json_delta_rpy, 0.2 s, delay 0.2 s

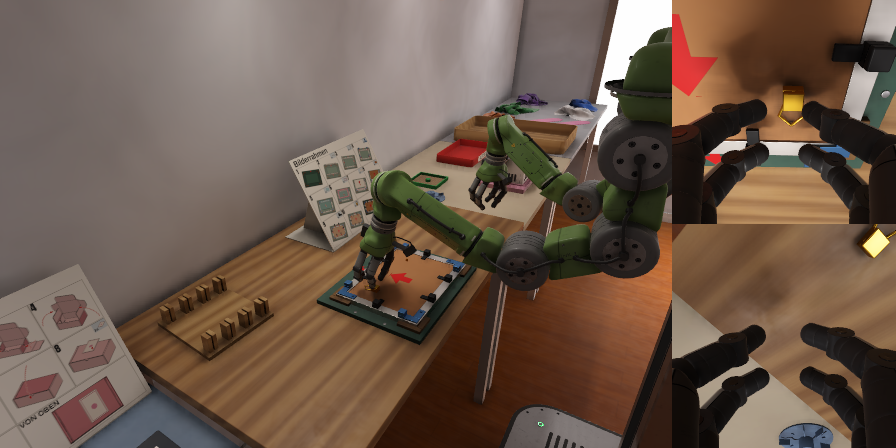R 461 -315 73, 12 -11 -99, 61 79 -1, 24, tips 18 -20 147, 18 20 147, -18 20 146, -18 -20 146. L 559 245 59, 21 1 -98, -1 100 0, 24, tips 18 20 146, 18 -20 146, -18 -19 146, -18 20 146. Base. Camera 73 1042 668, 53 -72 -44, -81 -58 -3

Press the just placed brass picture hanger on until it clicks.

{"left": {"position": {"x": 0.3, "y": 1.1, "z": -6.3}}}
